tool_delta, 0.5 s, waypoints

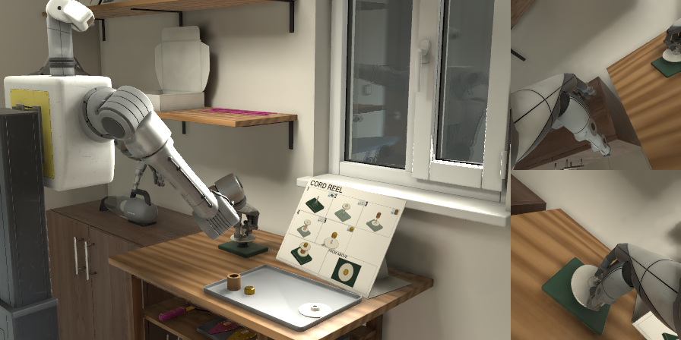R -44 621 1996, -4 100 4, 59 -1 81, 10, tips 17 32 122, 18 69 123, 7 47 73, -11 45 65. L -391 457 2089, 0 100 0, -61 0 -79, 104, tips 9 10 133, 25 -112 135, 6 -113 135, -11 -113 131. Base. Camera 673, 0 19 98, 100 1 0

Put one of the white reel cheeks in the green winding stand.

R499499512500500500490t500503499i501497500m500500500r500501499 L500500500t500500500i500500500m500500500r500500500 B500500500
